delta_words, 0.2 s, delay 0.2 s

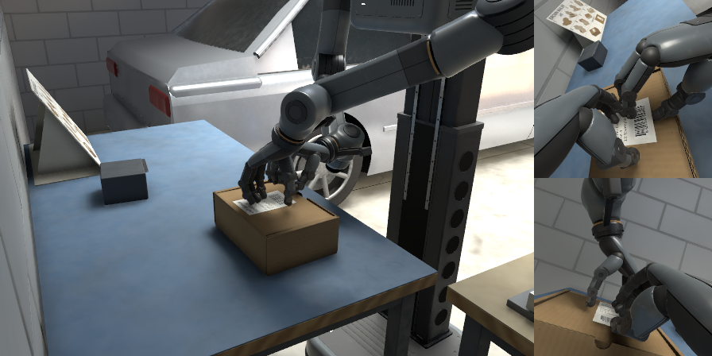R 39 392 931, -46 64 -61, -68 -70 -21, 25, tips 17 26 124, 25 67 125, 6 67 125, -14 67 121. L 10 404 888, 9 99 -7, 80 -11 -59, 53, tips 17 -13 123, 27 -83 125, 6 -82 124, -16 -81 121. Base. Camera 1306, 0 38 93, 100 1 0

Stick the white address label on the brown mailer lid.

R left 15 up 36 away 79 tipaway 7 ccw 5 tipright 2 open 27t500486500i501514500m500514500r499513500 L right 23 down 5 away 10 tipnear 1 tipright 2 open 2t500499500i500504500m500491502r500500500 B500500500
